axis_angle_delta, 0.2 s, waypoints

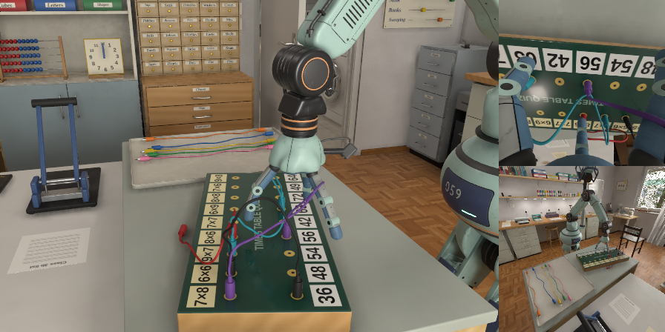R 511 75 83, 1 -2 -100, 64 77 -1, 142, tips 0 -79 147, 89 52 135, -69 40 147. Base. Camera 758 701 436, -24 -90 -37, -97 26 0

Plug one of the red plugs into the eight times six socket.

position: 0.0 0.0 0.1; rotation: 0.38 -0.69 0.62 0.1; thumb: 0.0 -0.3 0.0; index: -0.3 -0.2 0.3; middle: -0.1 0.1 0.0
base: 0.0 0.0 0.0
